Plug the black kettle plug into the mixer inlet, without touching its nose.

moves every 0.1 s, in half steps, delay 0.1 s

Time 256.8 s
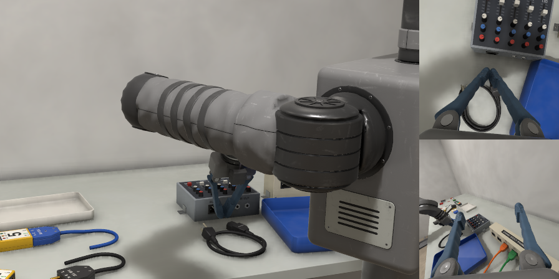C514 R590574676405507529529502596124e667623594 L510640632487592536595500533000e475556541

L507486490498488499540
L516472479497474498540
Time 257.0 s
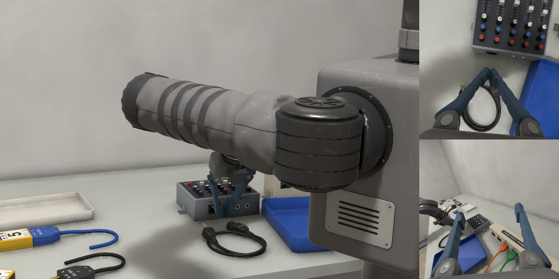C514 R590574676405507529529502596124e667623594 L510640632487592536595500533000e475556541

L527466470497464498540
L535472466497460498540
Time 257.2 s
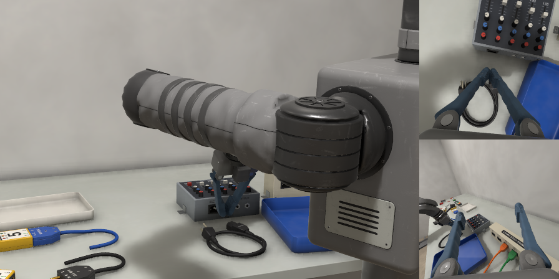C514 R590574676405507529529502596124e667623594 L511639630486593535593500538000e476555541

L542484463497460498540
L546492463497460498520
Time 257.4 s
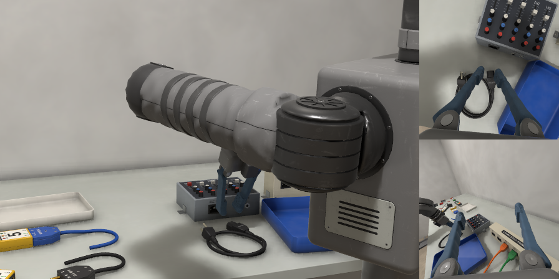C514 R590574676405507529529502596124e667623594 L515636627482593532586499550040e477552542

L545504465497462498500
L540514469496468499500
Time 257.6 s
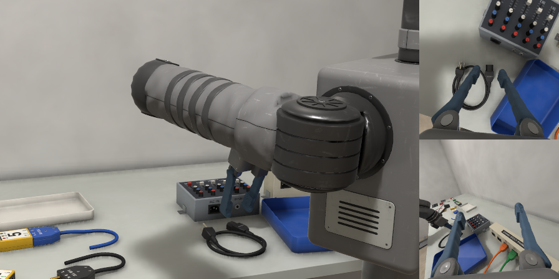C514 R590574676405507529529502596124e667623594 L518635624479594529580499560046e479551544

L527516477497478501500
L515510488
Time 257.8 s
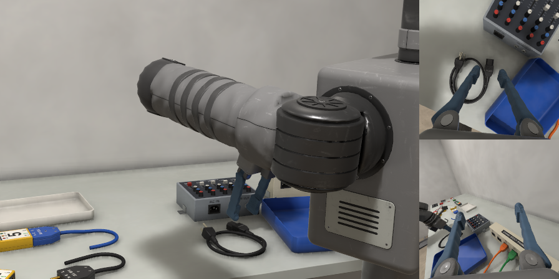C514 R590574676405507529529502596124e667623594 L522636621477594526574500567046e482551546

hold
hold
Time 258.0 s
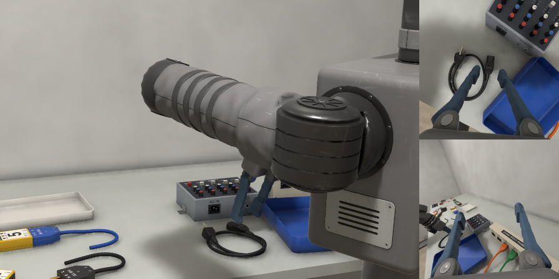C514 R590574676405507529529502596124e667623594 L523637621476594525572500569046e483551547

hold
L497520505499500497492
L492540512
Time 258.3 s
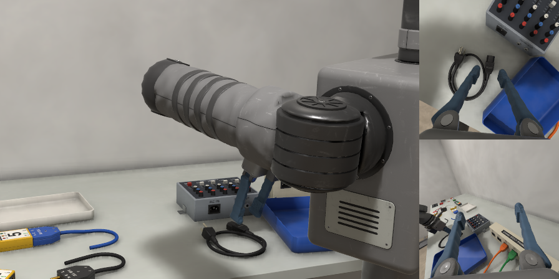C514 R590574676405507529529502596124e667623594 L523637621476594525572500569046e483551547

L489550512
L489544512e503536502
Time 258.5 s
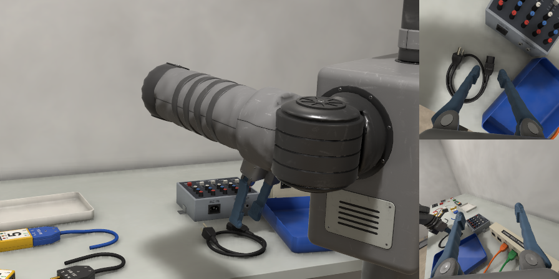C514 R590574676405507529529502596124e667623594 L522641622477594524572500569046e483553547

L494528508e502526501
hold
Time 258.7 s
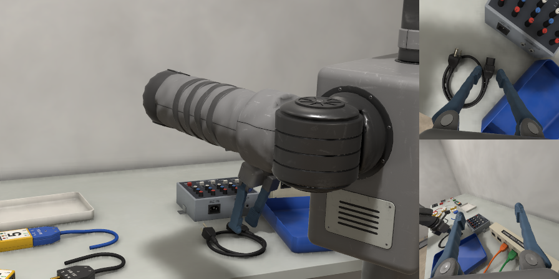C514 R590574676405507529529502596124e667623594 L521644622477594524572500569038e484556547

hold
L500500500500500500462
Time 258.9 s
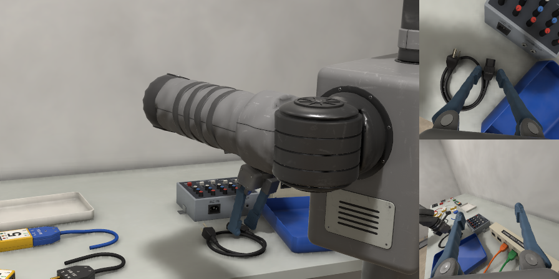C514 R590574676405507529529502596124e667623594 L521645623477594524572500569038e484558547

hold
hold
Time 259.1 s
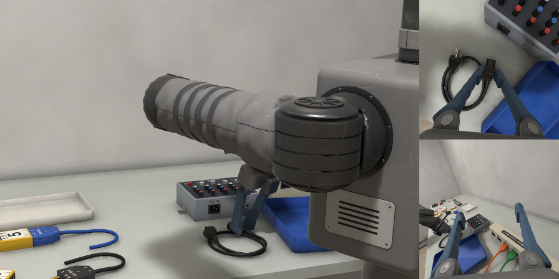C514 R590574676405507529529502596124e667623594 L521645623477594524572500569025e484558547

hold
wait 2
L495486504500508500500
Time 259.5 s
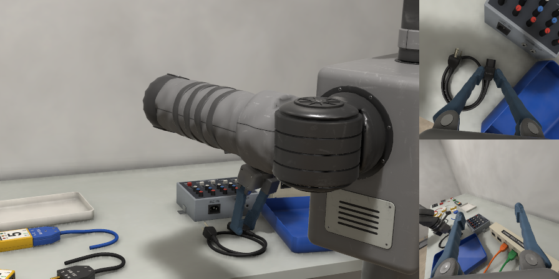C514 R590574676405507529529502596124e667623594 L521645623477594524572500569024e484558547

L488472507498518499500
L477466513496528499500
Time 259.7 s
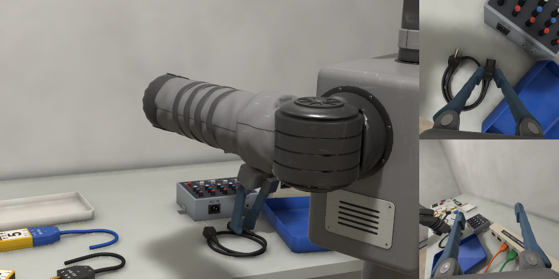C514 R590574676405507529529502596124e667623594 L521644623478594525573500568024e484558547

L468472519494536498500
L462484525494540498500
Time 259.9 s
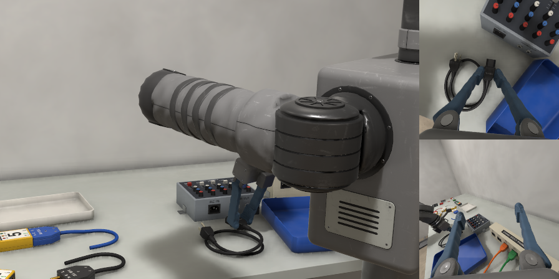C514 R590574676404507529529502596124e667623594 L519641624480595525579500562024e482555546

L460492528495542497500
L462500532497540498500
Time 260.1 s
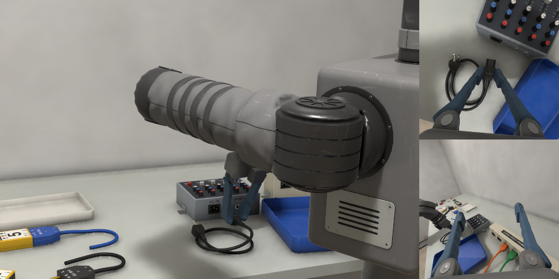C514 R590574676405507529529502596124e667623594 L516640626483595525585501552024e480554545

L468504534498536496500
L478504529499526497500
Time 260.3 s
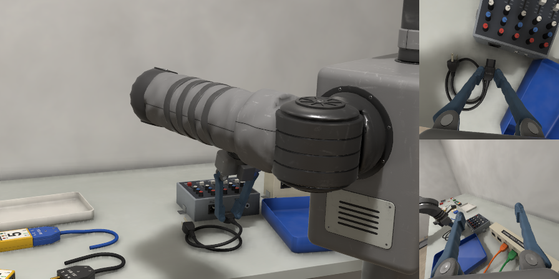C514 R590574676405507529529502596124e667623594 L513640629487596526591501542024e479555544

L485502523
hold
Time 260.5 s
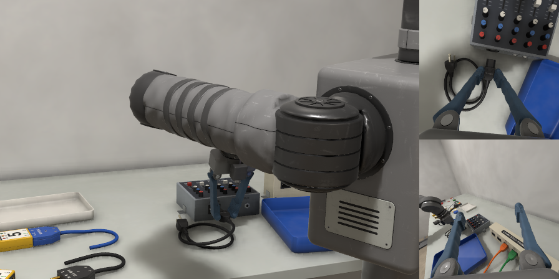C514 R590574676405507529529502596124e667623594 L511640631490596527594500535024e479556543

hold
hold
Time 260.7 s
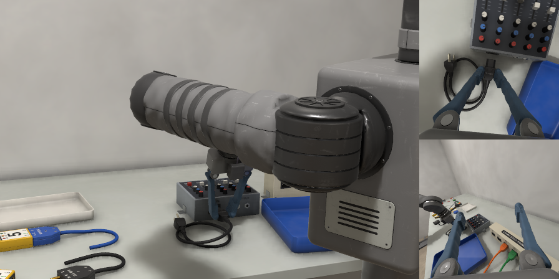C514 R590574676405507529529502596124e667623594 L510641632491596527594500534024e479556543

hold
L497500508499500502500
L496502514
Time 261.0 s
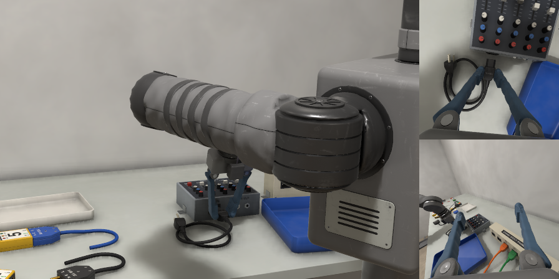C514 R590574676405507529529502596124e667623594 L510641632491596527594500534024e479556543

L495502518
L494502516
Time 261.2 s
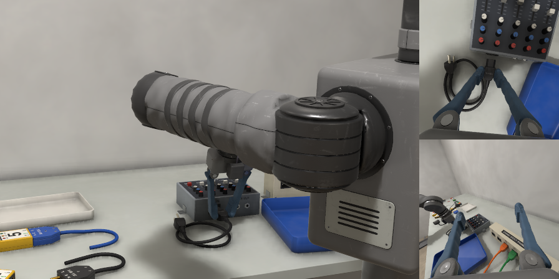C514 R590574676405507529529502596124e667623594 L510641633490596527594500534024e480556544

L496500514
L494498513
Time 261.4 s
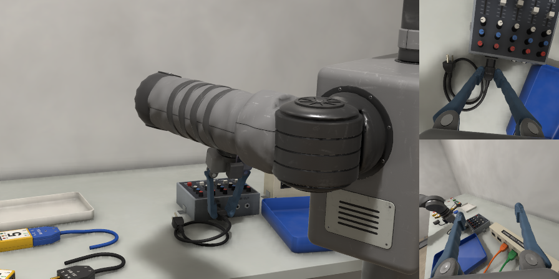C514 R590574676405507529529502596124e667623594 L509641635490596526594501534024e481556545

hold
hold
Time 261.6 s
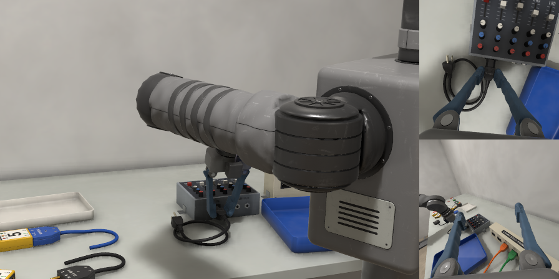C514 R590574676405507529529502596124e667623594 L509641636490596526594501534024e481557545

hold
hold
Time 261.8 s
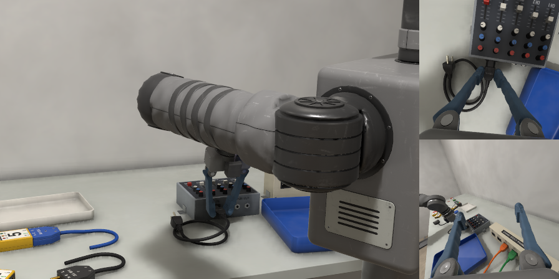C514 R590574676405507529529502596124e667623594 L509641636490596526594501534024e482557546

hold
L498500511
L495500518
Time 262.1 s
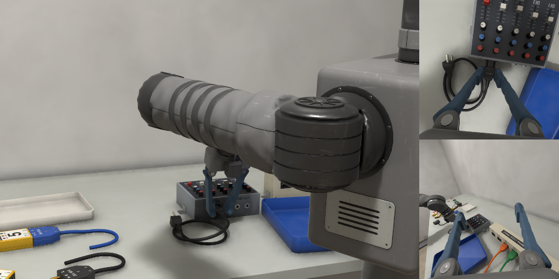C514 R590574676405507529529502596124e667623594 L509641636490596526594501534024e482557546

L492500526
L490502529
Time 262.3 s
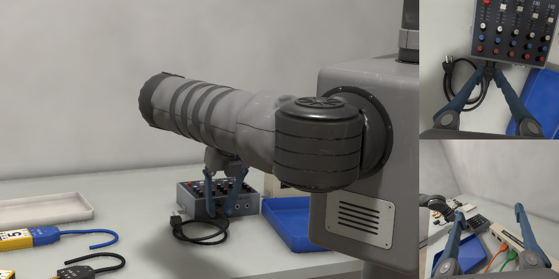C514 R590574676404507529529502596124e667623594 L508641637490596526594501534024e482557546

L490502529
L490502529
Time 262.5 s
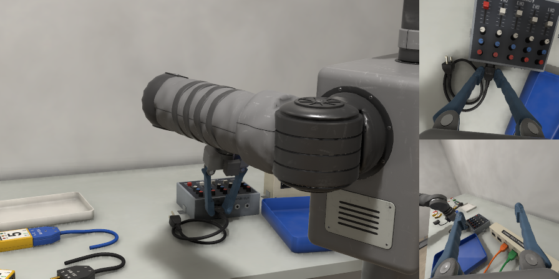C514 R590574676405507529529502596124e667623594 L508641638490596525594501534024e484557547

hold
hold
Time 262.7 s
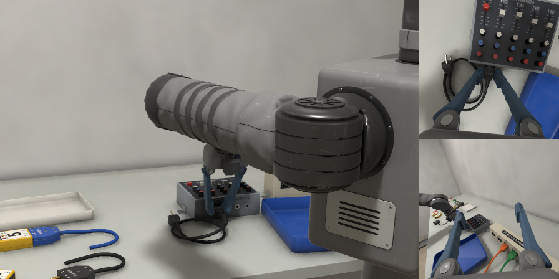C514 R590574676405507529529502596124e667623594 L508641639490596525594501535024e485557548

L497502512
L499502504
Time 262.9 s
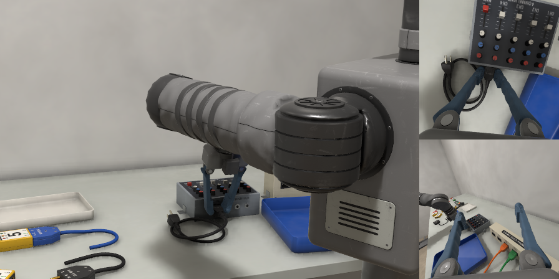C514 R590574675405507529529502596124e667623594 L508641639490596525594501534024e485558548

L500500500
L502500497
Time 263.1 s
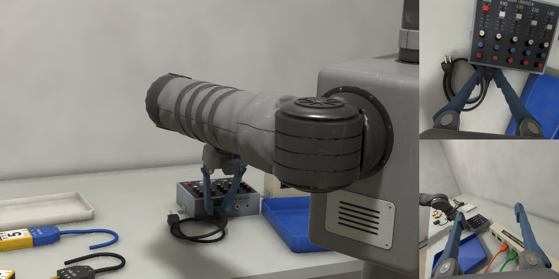C514 R590574676405507529529502596124e667623594 L508641639490596525594501534024e485557548

hold
hold
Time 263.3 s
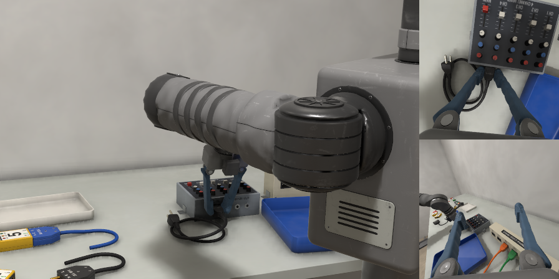C514 R591574676405507529529502596124e667623594 L507641639490596526594501534024e484557547

hold
hold
L502500497500500500527
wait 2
